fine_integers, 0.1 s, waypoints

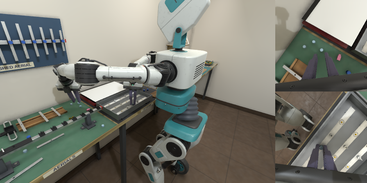R 289 144 837, 0 0 -100, 87 49 0, 14. L 558 416 871, 24 -29 -93, -77 -64 0, 26. Base. Camera -232 754 1306, 56 -71 -42, -78 -63 3
28950,14360,83691,15868,27098,20,1432,55790,41630,87122,26563,-12528,5211,2558,0,0,0

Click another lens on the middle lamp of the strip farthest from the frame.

28950,14360,82491,15815,27104,22,21,55861,41539,87074,26564,-12529,5211,2558,3,1,3
